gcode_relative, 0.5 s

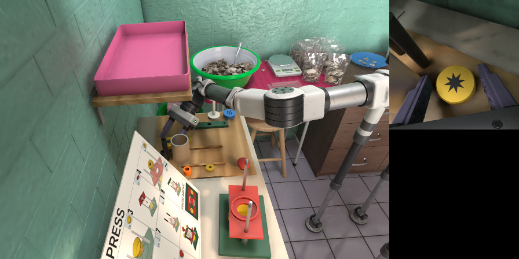R 879 -254 38, 67 39 -63, 50 -87 -1, 60. Base. Camera 919 444 678, -15 -74 -65, -97 23 -5

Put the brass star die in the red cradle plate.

G91 G1 X0.0 Y0.0 Z0.0 A0.0 B0.0 C0.0 S40.3
